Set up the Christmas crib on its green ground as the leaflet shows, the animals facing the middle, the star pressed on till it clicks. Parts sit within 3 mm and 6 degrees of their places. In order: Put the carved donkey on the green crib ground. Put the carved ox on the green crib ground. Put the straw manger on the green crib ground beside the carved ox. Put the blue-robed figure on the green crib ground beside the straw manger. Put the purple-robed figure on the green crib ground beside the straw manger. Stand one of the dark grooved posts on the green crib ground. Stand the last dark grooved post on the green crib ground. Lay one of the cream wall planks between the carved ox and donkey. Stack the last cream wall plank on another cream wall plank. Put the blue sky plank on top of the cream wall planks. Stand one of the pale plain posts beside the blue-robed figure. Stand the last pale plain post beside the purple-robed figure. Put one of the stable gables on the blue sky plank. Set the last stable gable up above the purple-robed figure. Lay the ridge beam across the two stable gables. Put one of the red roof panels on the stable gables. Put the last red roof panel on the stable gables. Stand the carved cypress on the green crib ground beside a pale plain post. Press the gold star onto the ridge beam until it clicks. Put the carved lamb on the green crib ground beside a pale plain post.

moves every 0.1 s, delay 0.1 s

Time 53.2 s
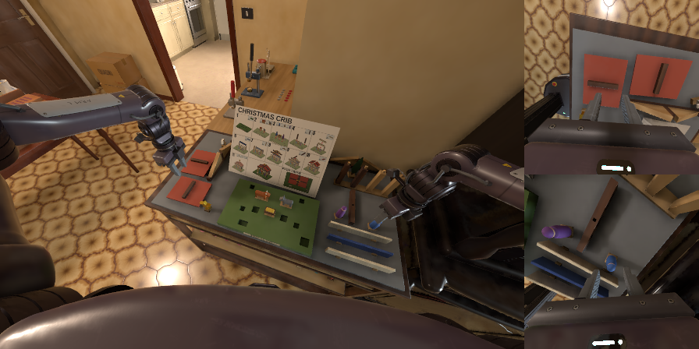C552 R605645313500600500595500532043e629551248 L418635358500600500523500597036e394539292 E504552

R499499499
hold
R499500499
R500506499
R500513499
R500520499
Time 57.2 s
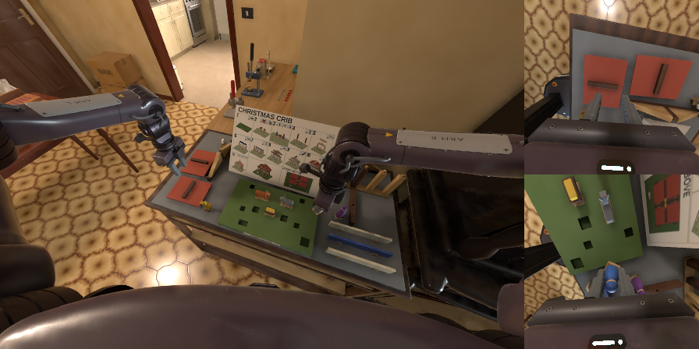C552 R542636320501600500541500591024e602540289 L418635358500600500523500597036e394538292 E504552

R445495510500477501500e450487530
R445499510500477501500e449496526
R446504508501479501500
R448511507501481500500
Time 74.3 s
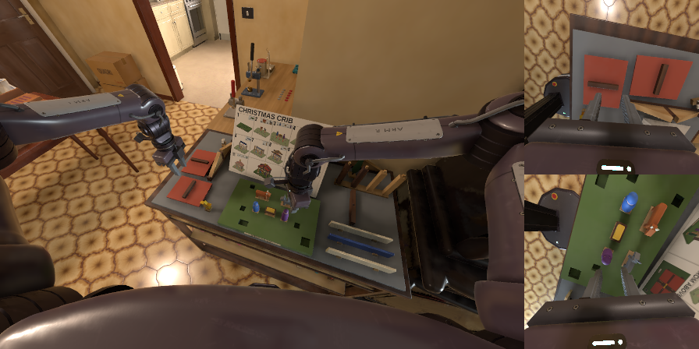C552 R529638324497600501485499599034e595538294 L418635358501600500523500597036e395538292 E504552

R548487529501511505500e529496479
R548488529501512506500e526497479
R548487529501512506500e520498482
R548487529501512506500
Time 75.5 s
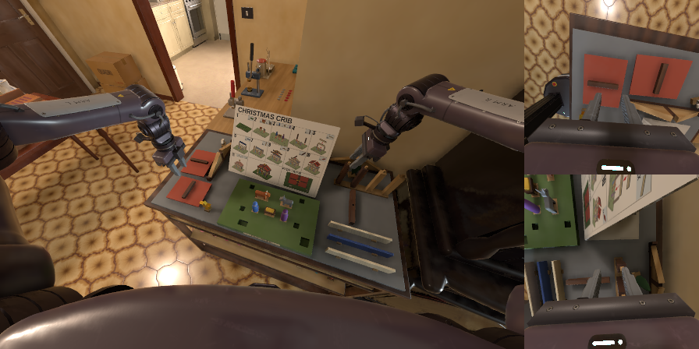C552 R586624362476597508530500595038e609538283 L418635358500600500523500597036e394538292 E504552

R506506504
R501507501
hold
hold
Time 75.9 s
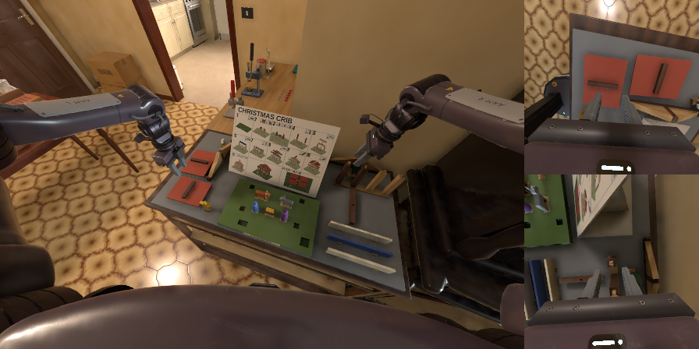C552 R589626364476597508531500595038e607540284 L418635358500600500523500597036e394538292 E504552

hold
R500499498
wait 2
R498508499
R495517500
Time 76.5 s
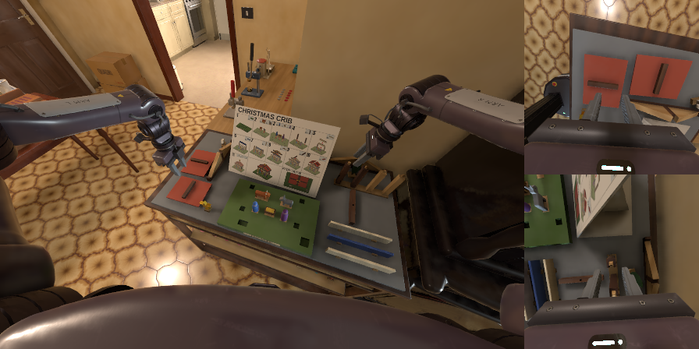C552 R588627364476597508531500595038e607540285 L418635358500600500523500597036e394538292 E504552

R493525500
R493528502e492512510
R493527501
R493523501
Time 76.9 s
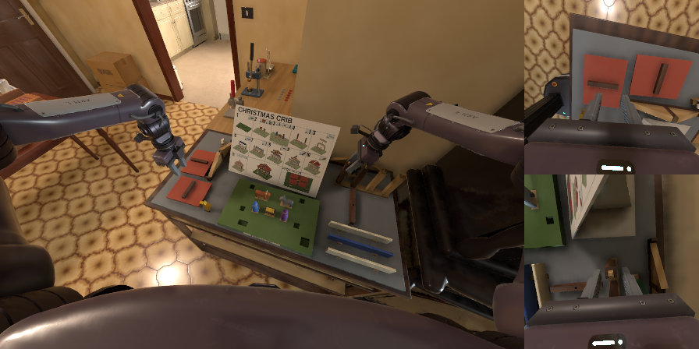C552 R585639365476597508532500595038e605545287 L418635358500600500523500597036e394538292 E504552

R495516500
R497510499
hold
R500501498
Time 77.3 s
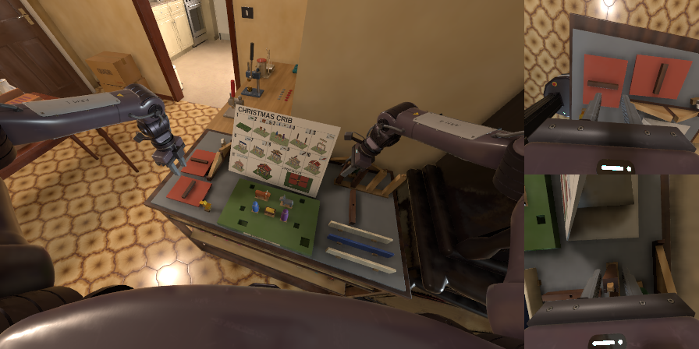C552 R584645366476597508531500595038e604548289 L418635358500600500523500597036e394538292 E504552

R500499498501500500463
hold
hold
R500499499
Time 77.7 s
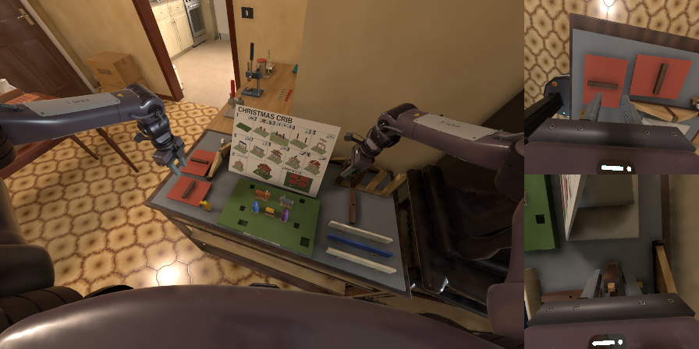C552 R584645366476597509531499595028e604548288 L418635358500600500523500597036e394538292 E504552

hold
hold
hold
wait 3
R500491498
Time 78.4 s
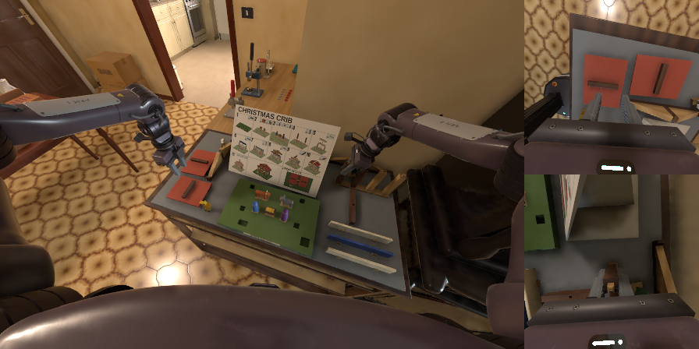C552 R584645366476597508531500595020e604548288 L418635358500600500523500597036e394538292 E504552

R498482497
R491477492
R482476485
R471476477
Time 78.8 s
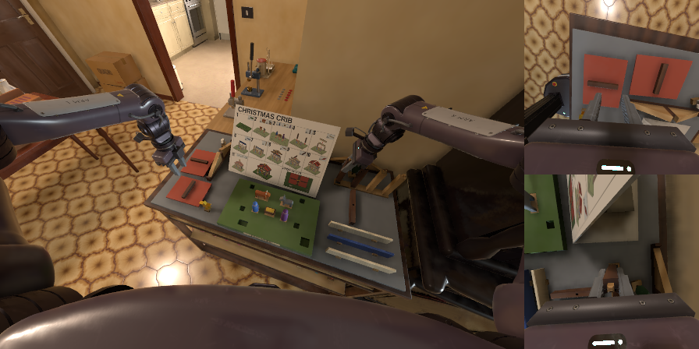C552 R580636363476597509532499595020e608544285 L418635358500600500523500597036e394538292 E504552

R462476471
R458477469e507490491
R458479471e502490496
R457483477499500501500e496493503
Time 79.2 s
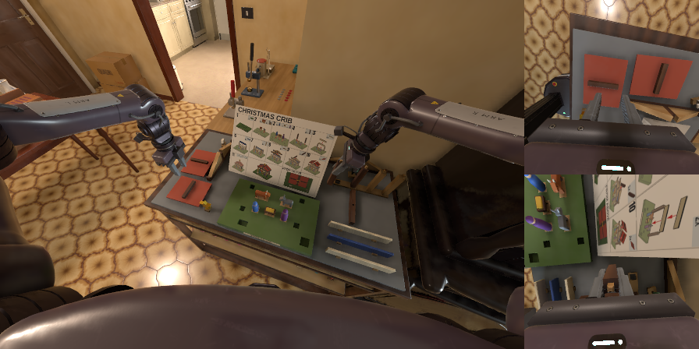C552 R562626350476597509532499595020e612540279 L418635358500600500523500597036e394538292 E504552

R456488483
R453493491
R451499497
R447504503
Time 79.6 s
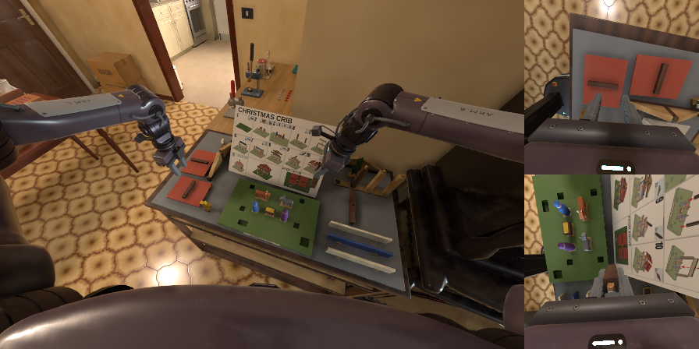C552 R541623346476597508532500595020e607539285 L418635358500600500523500597036e394538292 E504552

R444507508e462504531
R443508510e455504531
R443509510e452505528
R444509510
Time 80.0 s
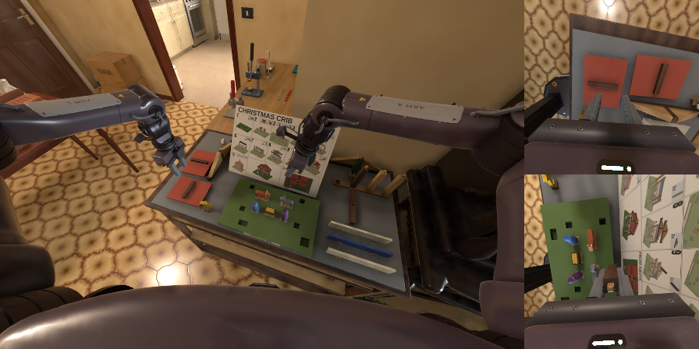C552 R519626349476597508532501595020e594540295 L418635358500600500523500597036e394538292 E504552

R446508509
R452508508
R458508507
R468509505
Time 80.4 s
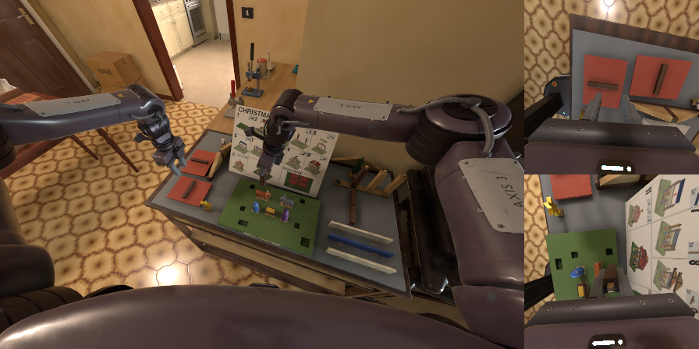C552 R494631354476597508532500595020e569544304 L418635358500600500523500597036e394538292 E504552

R477510503
R488510501
R497509500
R501505499
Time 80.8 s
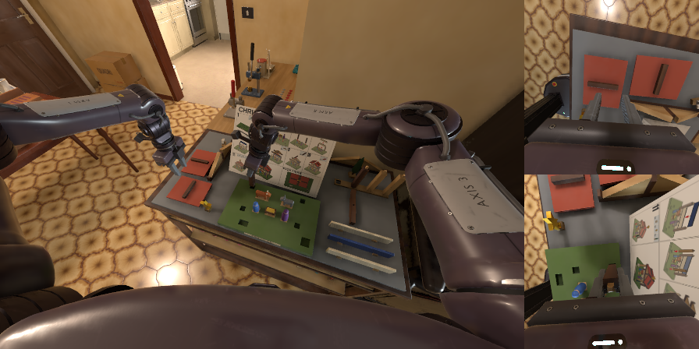C552 R487636355475597508532500595020e562548305 L418635358500600500523500597036e395538292 E504552

hold
hold
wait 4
R502499498
hold
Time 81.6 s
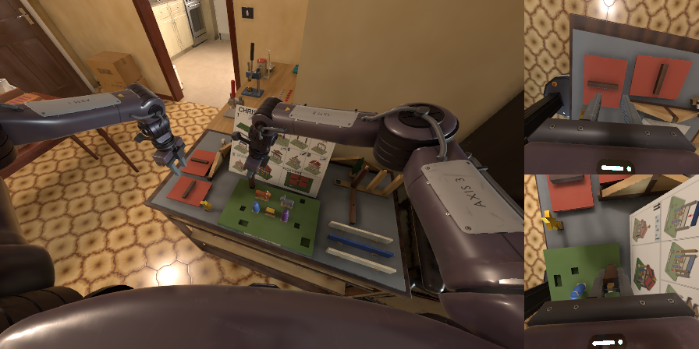C552 R487636355475597508532500595020e561548305 L418635358500600500523500597036e394538292 E504552

R502499499
hold
hold
hold
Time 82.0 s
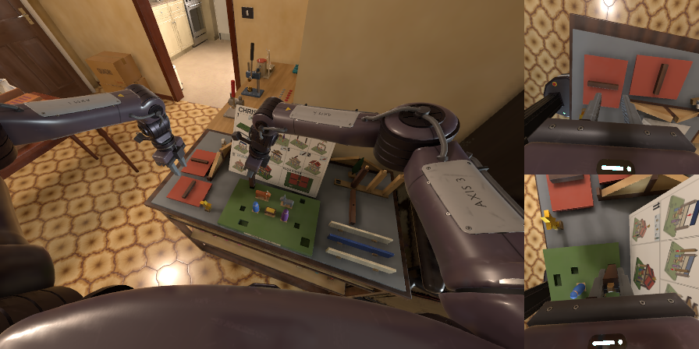C552 R487636355475597508532500595020e562548305 L418635358500600500523500597036e394538292 E504552

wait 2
R501500498
R501501498
R501502497
R501502497
R501503498e493499500
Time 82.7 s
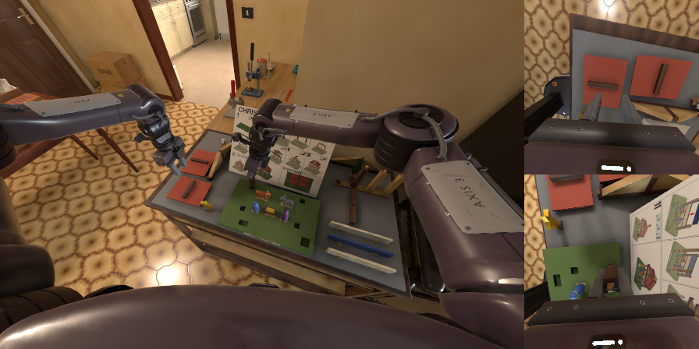C552 R487637355475597508532500595020e562549305 L418635358500600500523500597036e394538292 E504552

R501504498e493500500 Le503502503
R500504498500500500500
R501504498
R501502499
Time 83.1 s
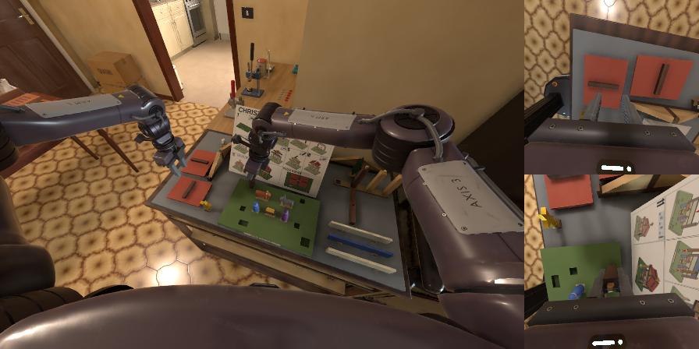C552 R487639355476597508532500595020e561549305 L418635358500600500523500597036e394539292 E504552

R502504499
R502504498
R501504498
R501503499
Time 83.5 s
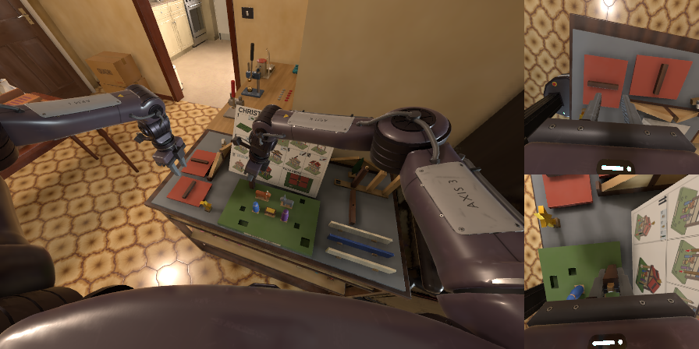C552 R487642355476597508532500595020e560550305 L418635358500600500523500597036e394539292 E504552

hold
hold
R501500499500500500515
R501500499500500500508
hold
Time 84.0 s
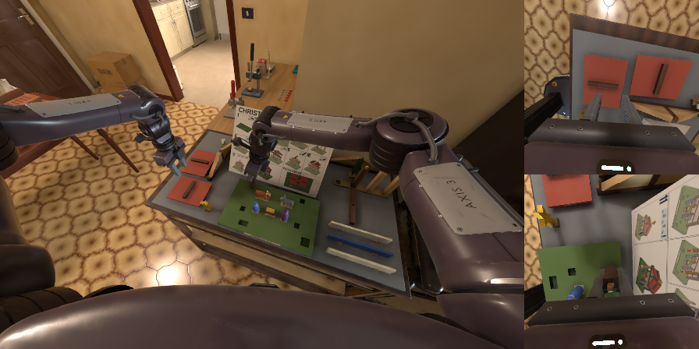C552 R487642355476597508532501595020e560550306 L418635358500600500523500597036e394539292 E504552

R501500498
R502494498
R504486497
R507477496
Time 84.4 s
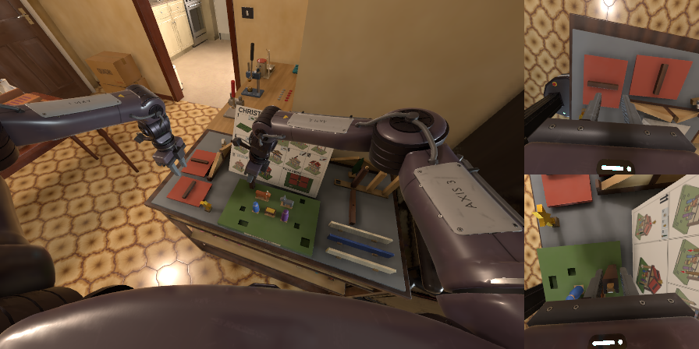C552 R487641355476597508532500595028e561549305 L418635358500600500523500597036e394539292 E504552

R509470496
R512469496500501500500
R518476497499503500500
R529483499497507499510
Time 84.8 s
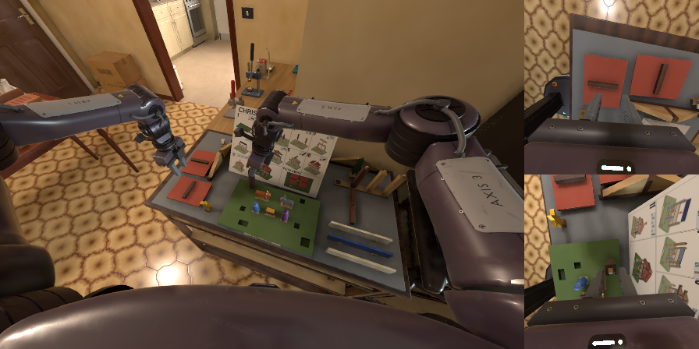C552 R492629354476597508533500594028e568543304 L418635358501600500523500597036e394539292 E504552

R543489500496513499500e525493494
R553493500495518499500e532495491
R559496500494521498500e531499490
R560498501494523498500e527501490
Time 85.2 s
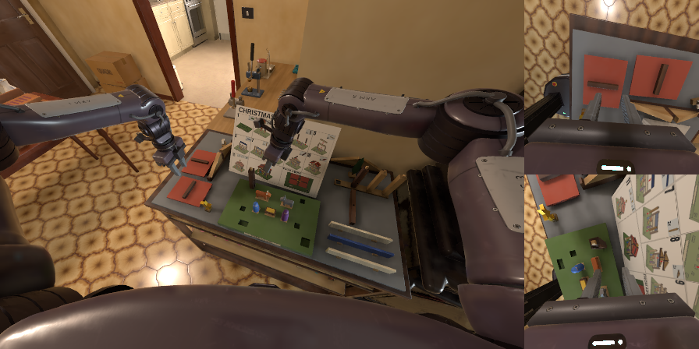C552 R511624355479598507553505585038e582540300 L418635358500600500523500597036e394539292 E504552

R560498502494526497500
R559498501494527497500e522499489
R559498501494528497500e518492489
R560498501494529497500e515488489
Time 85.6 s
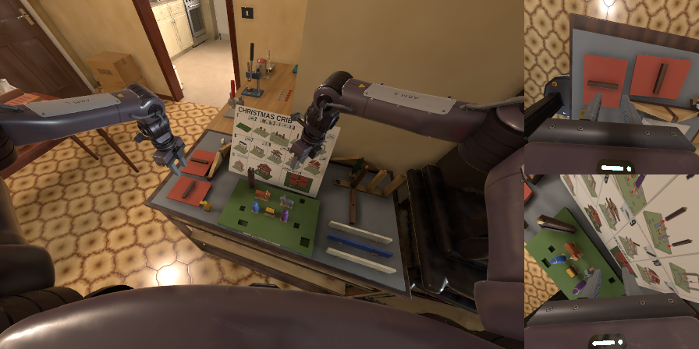C552 R538624356486599505582509556038e594539295 L418635358500600500523500597036e394539292 E504552

R559497501495528496500e512489490
R560497501496528496500e510494492
R560497501497528496500e508494493
R559498501497526496500e506497495
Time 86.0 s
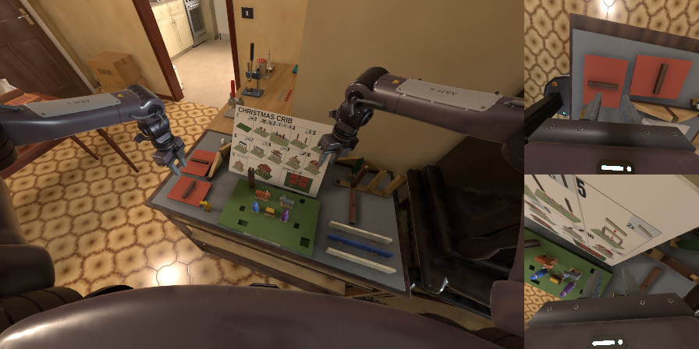C552 R564623358493600503599507515038e601535289 L418635358500600500523500597036e394539292 E504552

R558497502498524497500e505501497
R553498501498520497500
R547498500499516497500
R539500500499513498500
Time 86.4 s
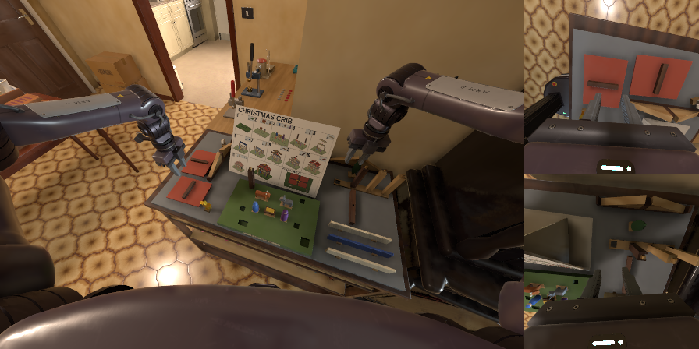C552 R586622359497600501599503483038e603535287 L418635358500600500523500597036e394539292 E504552

R531503499499509498500
R520506499500505498500
R510508499
R503506499500501500500
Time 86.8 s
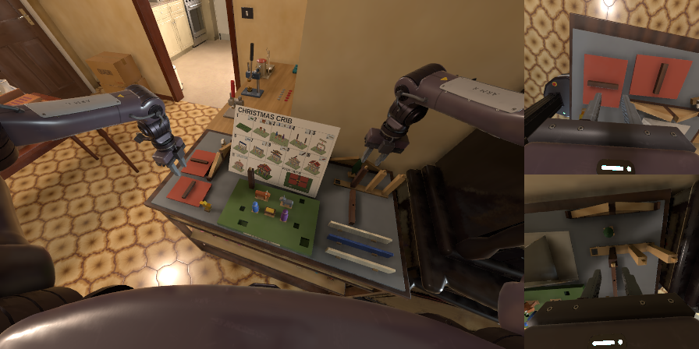C552 R600624360500600500595500468038e604538287 L418635358500600500523500597036e393539292 E504552

hold
R499500498
hold
hold
hold
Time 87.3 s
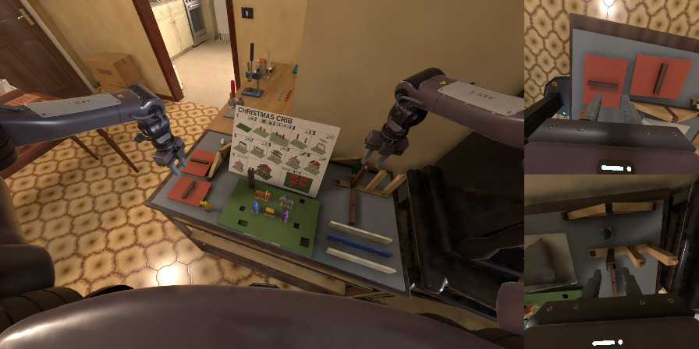C552 R601625360500600500595500468038e604538287 L418635358500600500523500597036e394539292 E504552

hold
hold
R498499498
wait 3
R499508499
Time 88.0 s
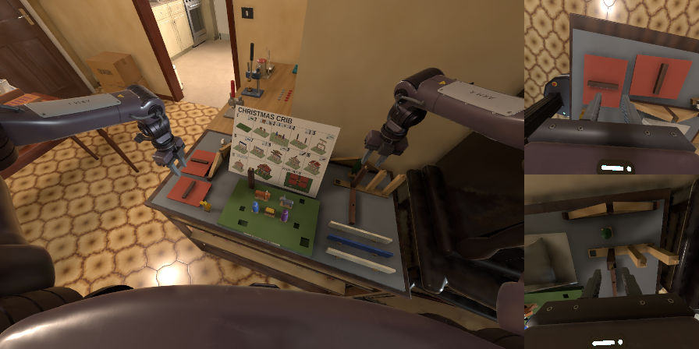C552 R600625360500600500595500468038e604538287 L418635358500600500523500597036e394539292 E504552

R499517499
R499526499
R499530499e493515508
R499529498e493513507
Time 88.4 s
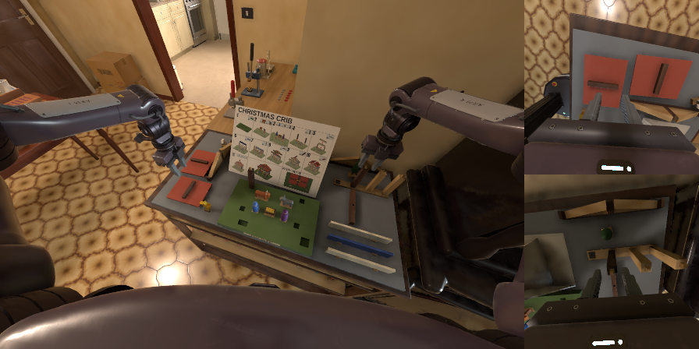C552 R600633360500600500595500468038e604542288 L418635358500600500523500597036e394539292 E504552

R500524498
R500516498
R500509498
R500505498
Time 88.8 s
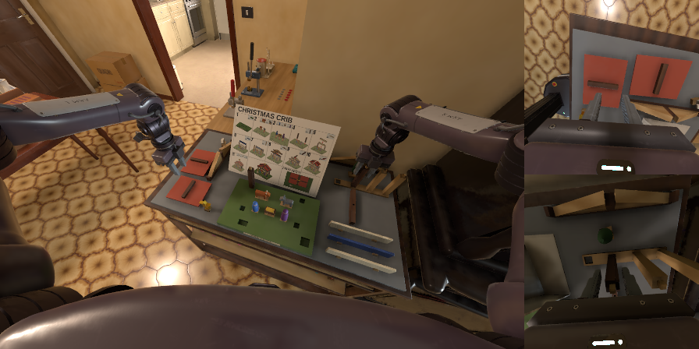C552 R600643360500600500595500468038e602546290 L418634358500600500523500597036e393538292 E504552

hold
hold
R500499498500500500462
hold
hold
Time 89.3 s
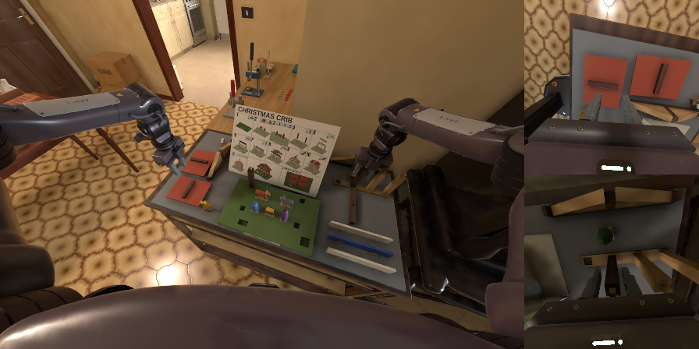C552 R600644360500600500595500468038e602547290 L418635358500600500523500597036e394539292 E504552

hold
hold
hold
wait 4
R499490498
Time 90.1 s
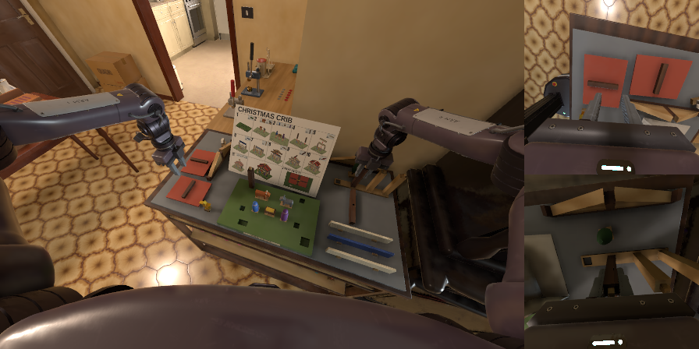C552 R600644360500600500595500468019e602547290 L418635358500600500523500597036e393539292 E504552

R498482498500499500500
R492480496500493500500
R486483493500486500500
R481485492500478500500
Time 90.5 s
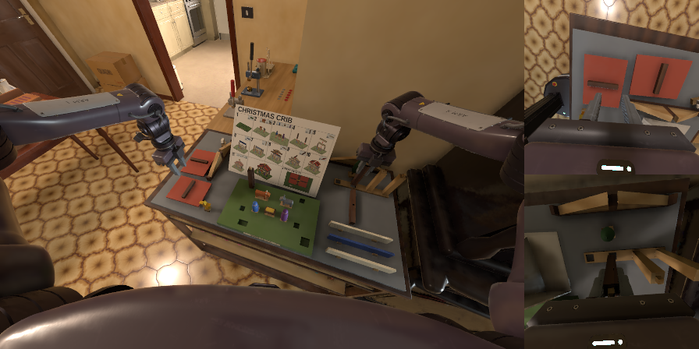C552 R597638359500600500597500475019e604542288 L418635358500600500523500597036e393539292 E504552

R478488490500472500500
R478490490500470500500e497486500
R479491491500469500500
R479491491500468500500
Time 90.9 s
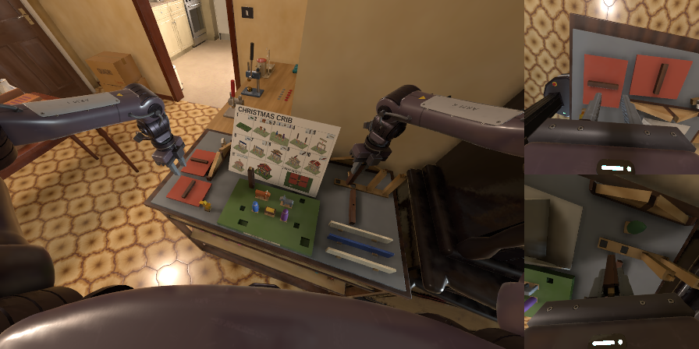C552 R588633356500600500598500518019e604536287 L418635358500600500523500597036e394539292 E504552

R480492491500468500500
R481493492500468501500
R482494492499468501500
R482495492500468500500
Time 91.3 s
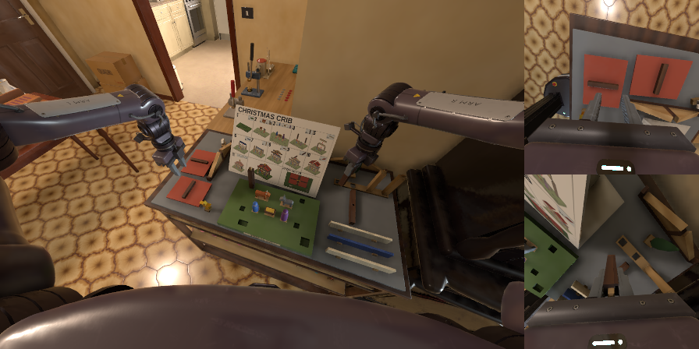C552 R579630352500600500578500563019e604533286 L418635358500600500523500597036e394539292 E504552

R482495492500469500500
R482496492500469500500e495499504
R482497492500468500500e494497504
R482498492500468500500
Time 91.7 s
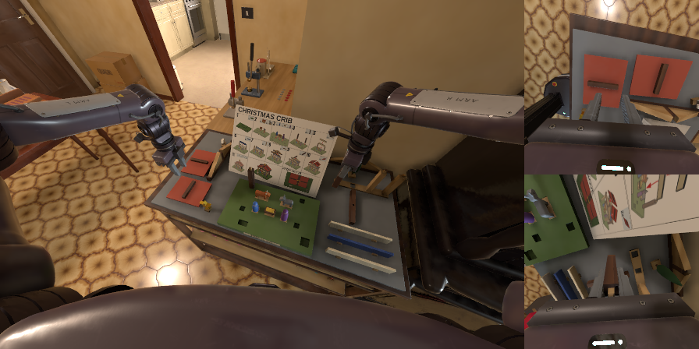C552 R571628349500600500539500592019e602531287 L418635358500600500523500597036e394539292 E504552

R482498492500468500500
R482499492500468500500
R482500492500469500500e495503505
R482501492500469500500
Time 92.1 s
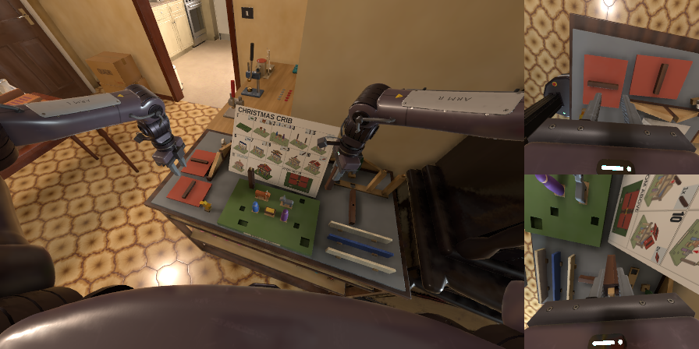C552 R563628346500600500489500599019e600529288 L418635358500600500523500597036e394539292 E504552

R482502492500468500500
R481502492500468500500
R480503491500468500500
R479503491500469501500e492504507
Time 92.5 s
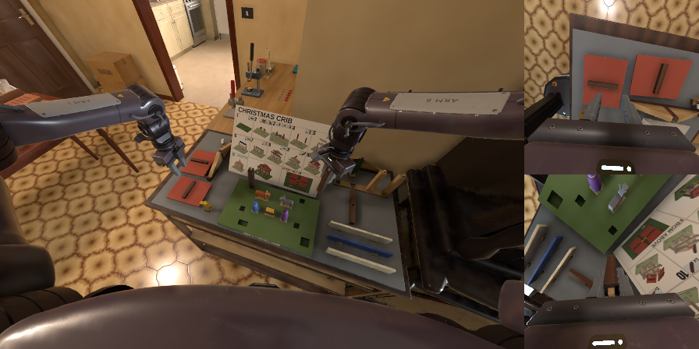C552 R554629343501600500443501582019e596528290 L418635358500600500523500597036e394539292 E504552

R478504491500470501500
R480505490500472500500
R481506491501476500500
R484507493501480500500
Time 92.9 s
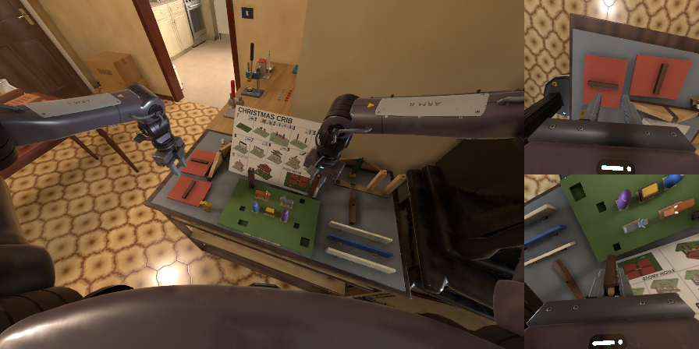C552 R545632339501600500413501550019e593528293 L418635358500600500523500597036e394539292 E504552

R487509494500484500500
R493509496500491501500
R498509498
R500506498500500500500
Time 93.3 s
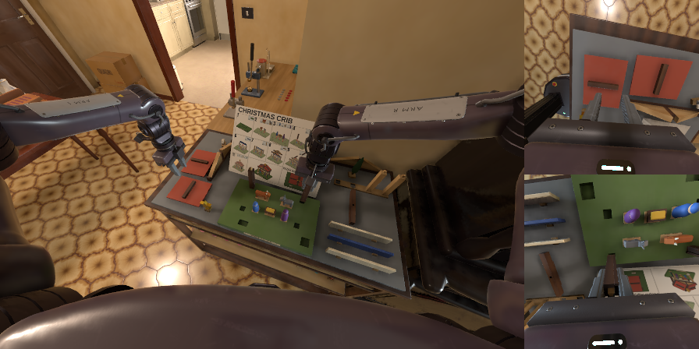C552 R540636337500600500405500531019e590530295 L418635358501600500523500597036e394539292 E504552

hold
hold
hold
hold
hold
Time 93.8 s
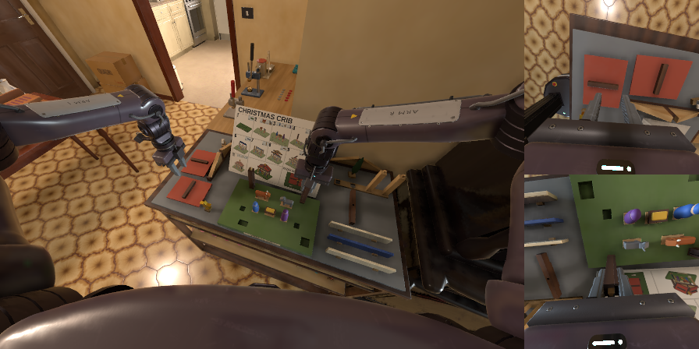C552 R540637337500600500405500532019e590530295 L418635358500600500523500597036e394539292 E504552

R502499499
R503499500
hold
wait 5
R501501499
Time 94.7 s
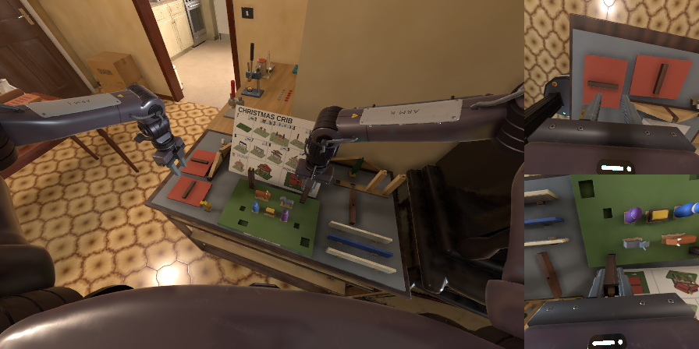C552 R540637338500600500405500532019e590530295 L418635358500600500523500597036e394539292 E504552

R501503500500499500500
R501504500
R501504499
R501504499
